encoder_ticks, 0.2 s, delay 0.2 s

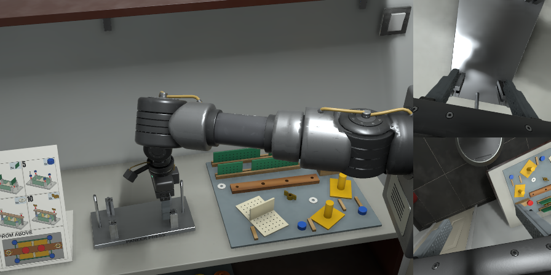R joints 156 5 -126 119 -33 46 -154, 380 -57 451, 0 0 -100, 0 100 0, 110. L joints 87 79 -119 81 -59 3 18, 363 667 60, -1 1 -100, 97 25 0, 78. Torso joints 842. Base. Camera -711 529 1066, 81 1 -59, 1 -100 -1
3820,2110,617,3397,1669,2569,293,110,3040,2949,692,2973,1379,2084,2254,78,842,0,0,2048

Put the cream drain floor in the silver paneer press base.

3820,2118,611,3400,1669,2567,285,110,3039,2938,705,3024,1374,2064,2309,78,842,0,0,2048
